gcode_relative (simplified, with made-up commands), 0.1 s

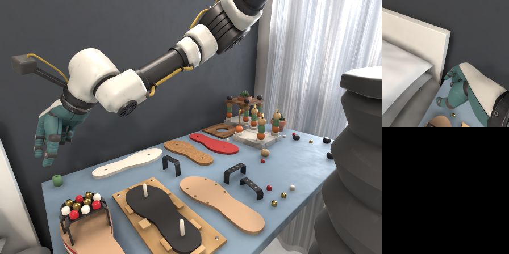R 399 -567 153, 43 15 -89, 30 -95 -2, 35, tips 15 12 125, 15 81 126, 6 44 74, -10 40 66, -21 39 59. Base. Camera 316 -64 346, -47 -82 -33, -86 51 -4

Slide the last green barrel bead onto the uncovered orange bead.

G91 G1 X0.9 Y-8.3 Z-4.5 A0.1 B-0.1 C-1.5 S36.0
